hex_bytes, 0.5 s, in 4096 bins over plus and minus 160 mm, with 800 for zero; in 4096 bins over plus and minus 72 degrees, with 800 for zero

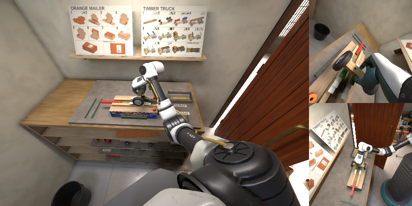R -100 493 567, -1 98 22, -100 -1 2, 11, tips 16 29 124, 15 64 125, 7 45 63, -10 43 56, -22 42 51. Base. Head -33 46. Camera 689, 0 72 69, 100 0 0

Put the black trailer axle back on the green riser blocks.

823804887800800800FFF800800800800800800800800800800800800800800800800800800800800
